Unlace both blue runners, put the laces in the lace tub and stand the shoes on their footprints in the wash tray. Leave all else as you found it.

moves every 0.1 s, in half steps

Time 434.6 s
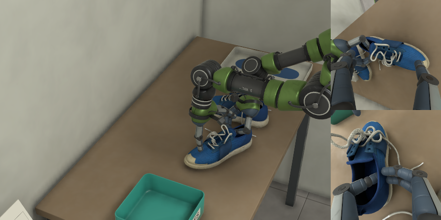C537 R552796612443575467453503588001t500485627i512500626m488507629e645706628 L538777591539587529432548445126t500575646i512425647m488425646e600707538

hold
hold
hold
hold
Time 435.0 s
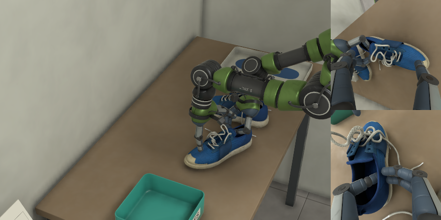C537 R552796612443575467453503588001t500485627i512500626m488507629e645706628 L538777591539587529432548445126t500575646i512425647m488425646e600707538

hold
hold
hold
hold
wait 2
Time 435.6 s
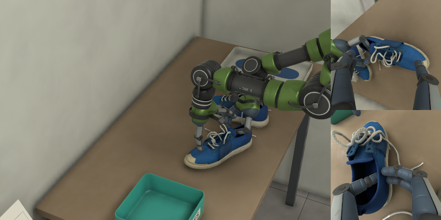C537 R552796612443575467453503588001t500485627i512500626m488507629e645706628 L538777591539587529432548445126t500575646i512425647m488425646e600707538

hold
L502496495508504503500t500494500i500506500m500506500
L502494490514508507500t500488500i500513500m500513500
L504492485520512511500m500512500
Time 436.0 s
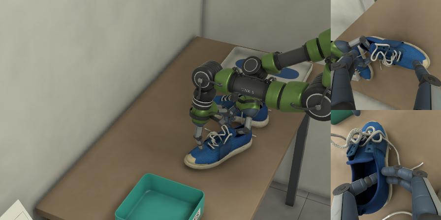C537 R552796612443575467453503588001t500485627i512500626m488507629e645706628 L538777591538587531430549448121t500570646i512432647m488432647e602707537

L504490485521514512500t500490499i500510499m500511499
L506490484523514512500t500489500i500511500m500511500
L504488485523514512500t500489500i500511500m500512500
L506490484523514512500t500488500i500512500m500513500
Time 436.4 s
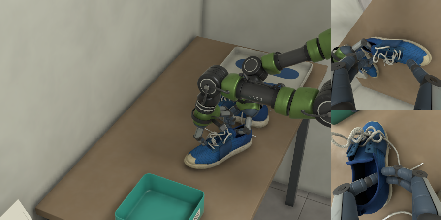C537 R552796612443575467453503588001t500485627i512500626m488507629e645706628 L539775588535585539423550460093t500556646i512445647m488446647e607709532

L504490485523514512500t500489500i500511500m500512500
L504490485521514512500t500489500i500512500m500512500
L504490485521512512500t500489500i500512500m500512500
L504490485523512512500t500488500i500512500m500512500
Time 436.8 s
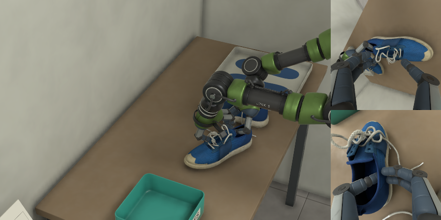C537 R552796612443575467453503588001t500485627i512500626m488507629e645706628 L539773586533582547417549473063t500541646i512461647m488462647e613710528

L504490485523512512500t500488500i500512500m500512500
L504490485524514513500t500499500i500501500m500501500
L504490485524514513500t500492498i500507499m500506499
L504490485523514512500t500496500i500504500m500503500
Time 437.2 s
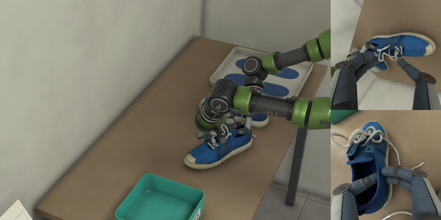C537 R552796612443575467453503588001t500485627i512500626m488507629e645706628 L540772584531578555412545486048t500533645i512468646m488469646e618711525

L505494487521514512500t500492498i500506499m500506499
L505500491520512511500t500483496i500513497m500513497
L506512499518512511500t500497500i500503500m500502500
L507520506518510510500t500503502i500499501m500498501
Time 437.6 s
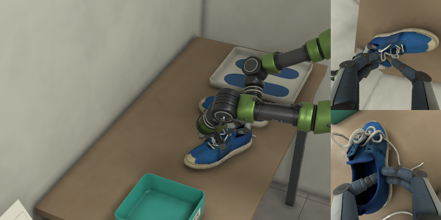C537 R552796612443575467453503588001t500485627i512500626m488507629e645706628 L541772583531573561409541497028t500522644i512477645m488477645e621711524

L507526510518510510500
L508530512518510510500t500505501
L508532512517510508500
L508528512511506506500
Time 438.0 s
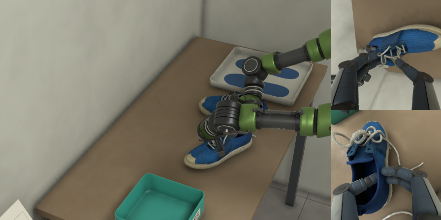C537 R552796612443575467453503588001t500485627i512500626m488507629e644706628 L542777585531569566407536506039t500529645i512473647m488472646e621711524

L506522513
L507516515
L507514515
L508514514
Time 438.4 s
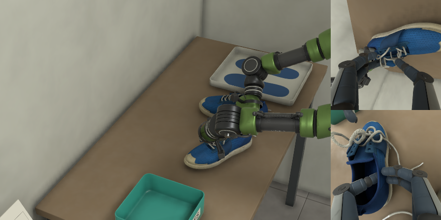C537 R552796612443575467453503588001t500485627i512500626m488507629e644706628 L543779587531568567407535507040t500529645i512473647m488472646e621711524

L508514514
L508514514
L508514514
L507514515
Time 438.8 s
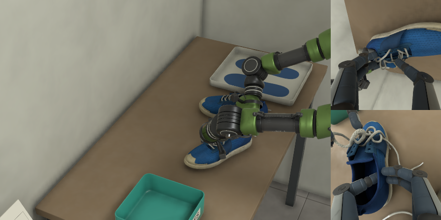C537 R552796612443575467453503588001t500485627i512500626m488507629e644706628 L544781589531568567407535507040t500529645i512473647m488472646e621711524

L507514515
hold
hold
hold
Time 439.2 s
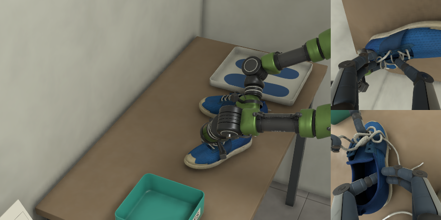C537 R552796612443575467453503588001t500485627i512500626m488507629e644706628 L544783591531568567407535507040t500529645i512473647m488472646e620711524

hold
L502500499
hold
hold
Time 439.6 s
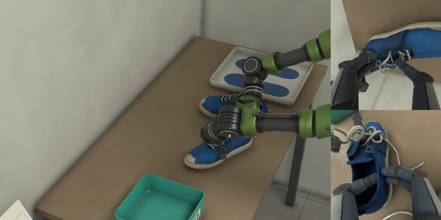C537 R552796612443575467453503588001t500485627i512500626m488507629e644706628 L545783591531568567407535507040t500529645i512473647m488472646e620711524

hold
hold
hold
hold
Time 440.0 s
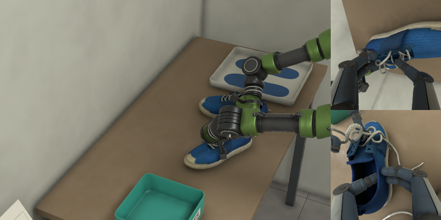C537 R552796612443575467453503588001t500485627i512500626m488507629e644706628 L545783591531568567407535507040t500529645i512473647m488472646e620711524

hold
hold
hold
hold
hold
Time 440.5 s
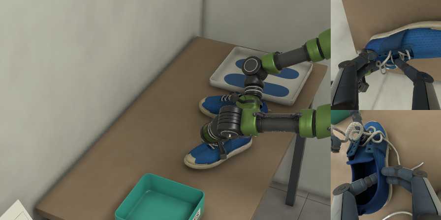C537 R552796612443575467453503588001t500485627i512500626m488507629e644706628 L545783591531568567407535507040t500529645i512473647m488472646e620711524

hold
hold
hold
hold
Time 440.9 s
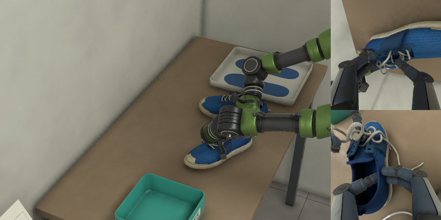C537 R552796612443575467453503588001t500485627i512500626m488507629e644706628 L545783591531568567407535507040t500529645i512473647m488472646e620711524

hold
hold
hold
hold
hold
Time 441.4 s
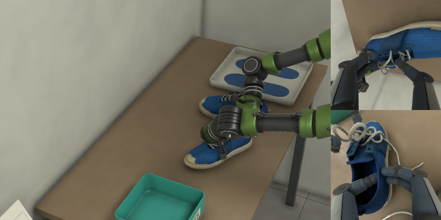C537 R552796612443575467453503588001t500485627i512500626m488507629e644706628 L545783591531568567407535507040t500529645i512473647m488472646e620711524

hold
hold
hold
hold
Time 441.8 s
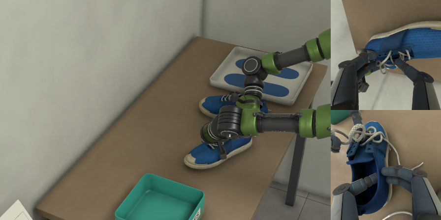C537 R552796612443575467453503588001t500485627i512500626m488507629e644706628 L545783591531568567407535507040t500529645i512473647m488472646e620711524

hold
hold
hold
hold
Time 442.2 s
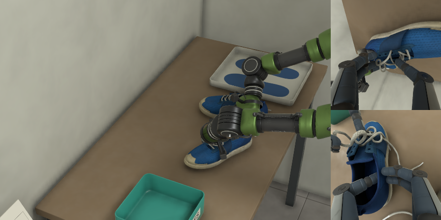C537 R552796612443575467453503588001t500485627i512500626m488507629e644706628 L545783591531568567407535507040t500529645i512473647m488472646e620711524

hold
hold
hold
hold
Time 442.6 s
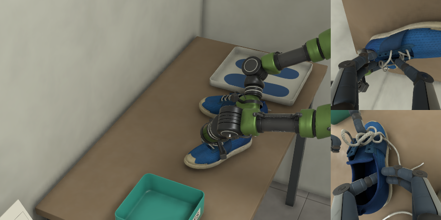C537 R552796612443575467453503588001t500485627i512500626m488507629e644706628 L545783591531568567407535507040t500529645i512473647m488472646e620711524

hold
hold
hold
hold
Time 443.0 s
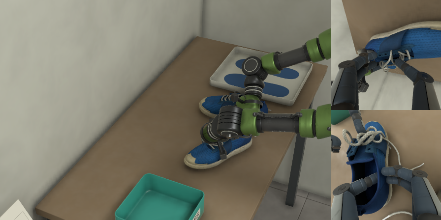C537 R552796612443575467453503588001t500485627i512500626m488507629e644706628 L545783591531568567407535507040t500529645i512473647m488472646e620711524

hold
hold
hold
hold
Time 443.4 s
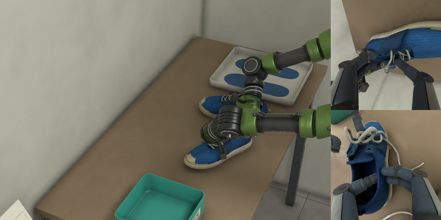C537 R552796612443575467453503588001t500485627i512500626m488507629e644706628 L545783591531568567407535507040t500529645i512473647m488472646e620711524

hold
hold
hold
hold
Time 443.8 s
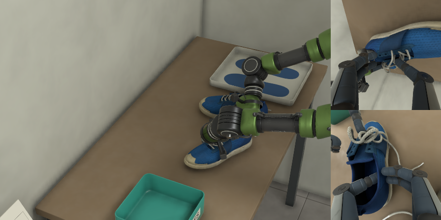C537 R552796612443575467453503588001t500485627i512500626m488507629e644706628 L545783591531568567407535507040t500529645i512473647m488472646e620711524

hold
hold
hold
hold
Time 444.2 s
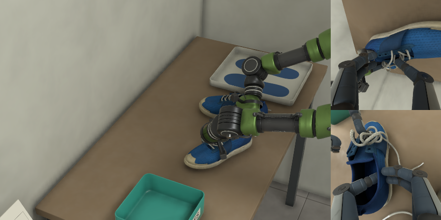C537 R552796612443575467453503588001t500485627i512500626m488507629e644706628 L545783591531568567407535507040t500529645i512473647m488472646e620711524

hold
hold
hold
hold
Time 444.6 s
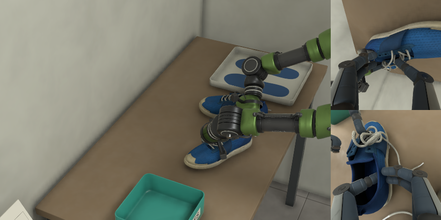C537 R552796612443575467453503588001t500485627i512500626m488507629e644706628 L545783591531568567407535507040t500529645i512473647m488472646e620711524

hold
hold
hold
hold
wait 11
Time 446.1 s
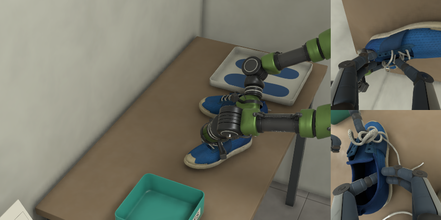C537 R552796612443575467453503588001t500485627i512500626m488507629e644706628 L545783591531568567407535507040t500529645i512473647m488472646e620711524

hold
hold
hold
hold
hold
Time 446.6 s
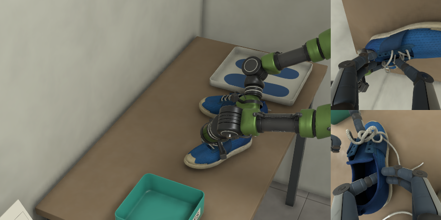C537 R552796612443575467453503588001t500485627i512500626m488507629e645706628 L545783591531568567407535507040t500529645i512473647m488472646e620711524

hold
hold
hold
hold
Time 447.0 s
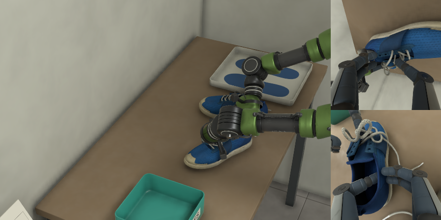C537 R552796612443575467453503588001t500485627i512500626m488507629e644706628 L545783591531568567407535507040t500529645i512473647m488472646e620711524

hold
hold
hold
hold
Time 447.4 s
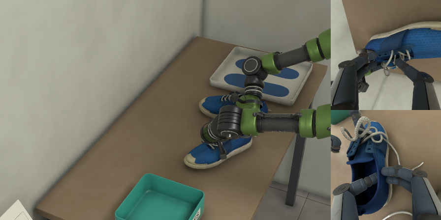C537 R552796612443575467453503588001t500485627i512500626m488507629e644706628 L545783591531568567407535507040t500529645i512473647m488472646e620711524

hold
hold
hold
hold
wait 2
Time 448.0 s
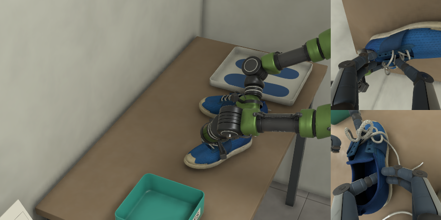C537 R552796612443575467453503588001t500485627i512500626m488507629e645706628 L545783591531568567407535507040t500529645i512473647m488472646e620711524

hold
hold
hold
hold
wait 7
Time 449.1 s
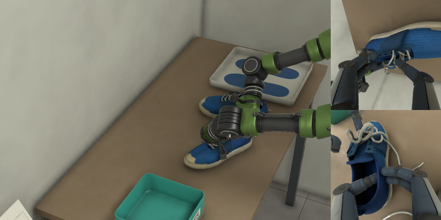C537 R552796612443575467453503588001t500485627i512500626m488507629e645706628 L545783591531568567407535507040t500529645i512473647m488472646e620711524

hold
L495500498t500495500i500505500m500505500
L491498495
L491498495t500495500i500505500
Lt500495500i500505500m500505500
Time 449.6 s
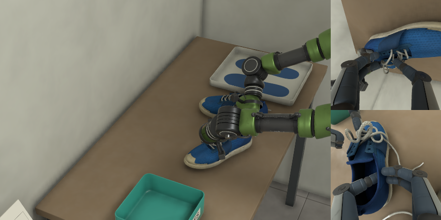C537 R552796612443575467453503588001t500485627i512500626m488507629e645706628 L543783591531568567407535507030t500524645i512477647m488477646e620711524

Lt500495500i500505500m500505500
L500500500t500495500i500505500
Lt500495500i500505500m500505500
Lt500495500i500505500m500505500
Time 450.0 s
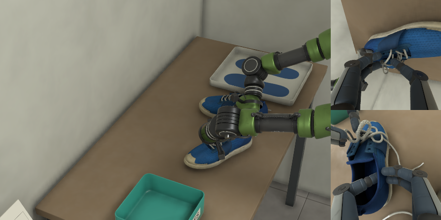C537 R552796612443575467453503588001t500485627i512500626m488507629e644706628 L543783591531568567407535507019t500518645i512483647m488482646e619711524

Lt500495500i500505500
Lt500495500i500505500m500505500
Lt500495500i500505500m500505500
Lt500495500i500505500m500505500
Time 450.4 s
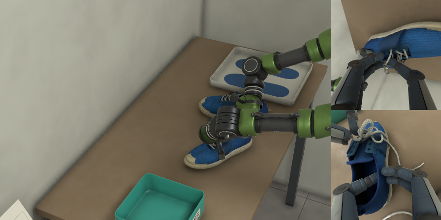C537 R552796612443575467453503588001t500485627i512500626m488507629e644706628 L543783591531568567407535507009t500513645i512488647m488487647e619711524

Lt500495500i500505500m500505500
Lt500495500i500505500m500505500
Lt500495500i500506500m500505500
Lt500495500i500506500m500505500
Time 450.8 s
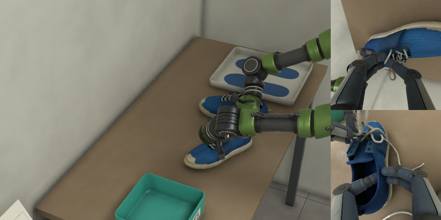C537 R552796612443575467453503588001t500485627i512500626m488507629e644706628 L543783591531568567407535507000t500508646i512494647m488492647e619711524

L499498498t500495500i500506500m500506500
L499494498503498501500t500494499i500505499m500507499
L498490496504496500500t500494499i500504499m500508499
L498488495506492499500t500487494i500510495m500510495
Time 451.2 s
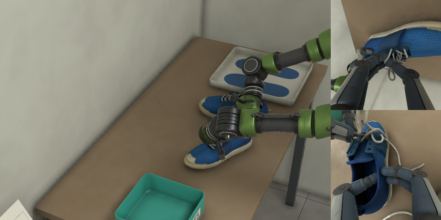C537 R552796612443575467453503588001t500485627i512500626m488507629e645706628 L543782590530567568407535506000t500507647i512496648m488494648e620711524

L495482494506490499500t500478487i500518491m500518490
L492478493509488500500t500470480i500524486m500524486
L488474492510488502500
L483470492510486502500t500473482
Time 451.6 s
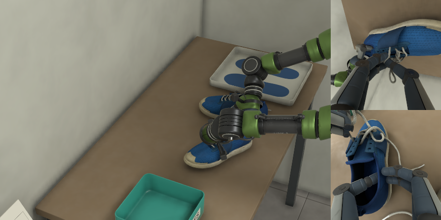C537 R552796612443575466452503588001t500485627i512501626m488506629e645706628 L542780590525564573406535502000t500504645i512498647m488497646e622711523

L481466491511486504500
L478462490511484506500
L476460491513484505500
L475458489513484505500
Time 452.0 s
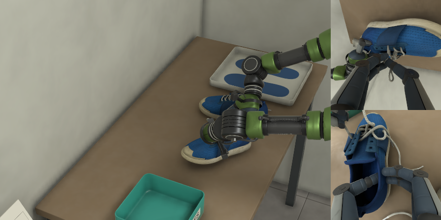C537 R551795612442574467453502588000t500486626i512501624m488505629e645706628 L540776589518559578406534496000t500504645i512498647m488497646e625711523

L473458488513484505500
L473456488512484508500
L473458488511482506500t500475484i500524486
L473454488512484508500
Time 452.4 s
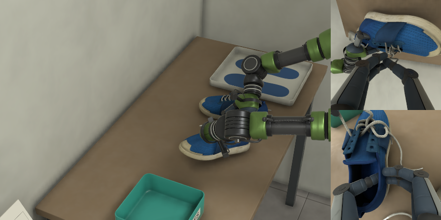C537 R550794612441574467453502588000t500487625i512502624m488505629e645706628 L537772588510555583406532490000t500501644i512495649m488498646e627711522

L475462489510486507500m500520489
hold
L483476492
hold
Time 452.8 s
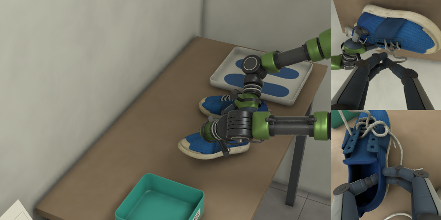C537 R550794612441574467454502589000t500487626i512502625m488505629e645706628 L535769588506552585406531487000t500501644i512495649m488498646e629711521

hold
L496492495500500500500
hold
hold
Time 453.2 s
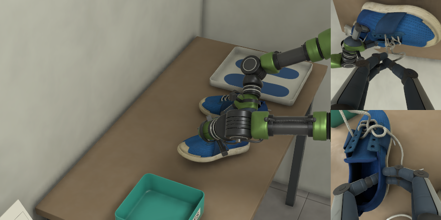C537 R550794611442574468453502588000t500487626i512502625m488505629e644706628 L535768587506552585406531487000t500501644i512495649m488498646e629711521

hold
hold
L500504500
L503514501
L507522501
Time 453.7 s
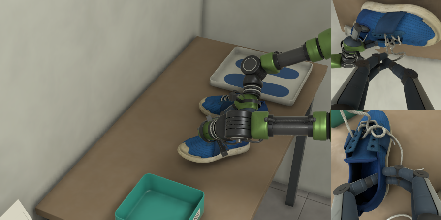C537 R550795611442575468454502589000t500487626i512502625m488505629e644706628 L534769587505552585406531487000t500501644i512495649m488498646e629711522

L510526502
L512528501
L512526501
L509522500
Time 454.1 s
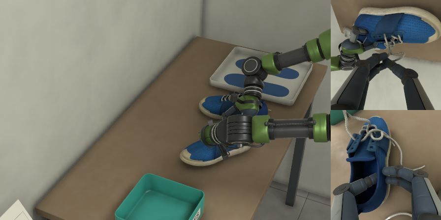C537 R551796611442575468454502589001t500486627i512502626m488505629e645706628 L536773587505552585406531487000t500501644i512496649m488498646e629711522

hold
hold
hold
L503500501
